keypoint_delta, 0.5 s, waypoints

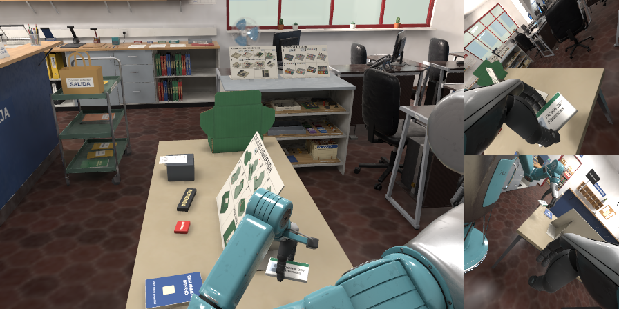R 603 513 821, 0 100 0, -100 0 2, 31, tips 15 24 124, 21 70 125, 4 70 125. L 117 563 698, 0 100 0, -36 0 -93, 53, tips 15 -6 124, 21 -75 125, 4 -74 125. Base. Camera 715, 0 39 92, 100 0 0

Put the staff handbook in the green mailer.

R499500501497500499506500499t500499500m500500500 L500500500505500515495500487t501487500i500507499m500505499 B480641384
